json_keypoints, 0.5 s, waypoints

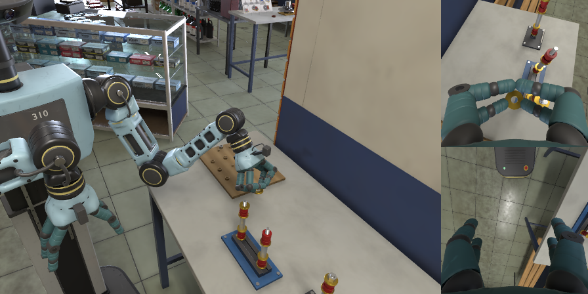R 412 -8 292, 0 0 -100, 0 100 0, 112, tips 19 -66 131, 19 66 131, -19 66 131, -19 -66 131. L 486 456 198, 62 5 -78, 7 -100 0, 0, tips 19 8 105, 19 -6 104, -19 -17 110, -19 17 110. Base. Camera 883 -94 802, -60 57 -57, 67 74 3
{"right": {"points": [412.1, -8.0, 412.1, 411.9, -74.2, 292.3, 412.0, 57.5, 292.0], "thumb": [18.6, -65.8, 131.2], "index": [18.6, 65.7, 131.2], "middle": [-18.6, 65.7, 131.2], "ring": [-18.6, -65.7, 131.2]}, "left": {"points": [411.2, 450.4, 291.2, 486.9, 446.0, 197.6, 485.5, 465.9, 197.7], "thumb": [18.6, 8.2, 105.3], "index": [18.6, -6.0, 103.7], "middle": [-18.6, -16.7, 109.5], "ring": [-18.6, 16.7, 109.9]}, "base": [0.0, 0.0, 0.000]}

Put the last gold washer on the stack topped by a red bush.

{"right": {"points": [412.2, -8.2, 412.1, 412.0, -74.2, 292.2, 412.0, 57.5, 292.0]}, "left": {"points": [513.4, 376.3, 304.0, 589.3, 367.6, 210.8, 589.0, 387.6, 210.9], "thumb": [18.6, 8.4, 105.2], "index": [18.6, -5.2, 103.2], "middle": [-18.6, -3.3, 100.5], "ring": [-18.6, 2.8, 100.7]}}
